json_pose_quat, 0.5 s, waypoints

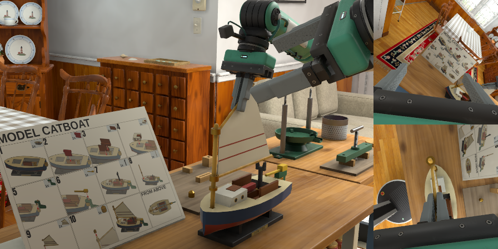R 551 -169 303, 17 30 -94, 87 -49 0, 5. L 466 318 450, 83 -36 -43, -17 -89 42, 110. Camera 450 995 527, 18 -96 -23, -98 -19 2
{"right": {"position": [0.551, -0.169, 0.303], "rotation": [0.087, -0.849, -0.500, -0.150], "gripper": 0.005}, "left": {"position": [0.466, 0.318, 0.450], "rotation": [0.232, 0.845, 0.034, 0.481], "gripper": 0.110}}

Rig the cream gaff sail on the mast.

{"right": {"position": [0.551, -0.169, 0.292], "gripper": 0.000}}
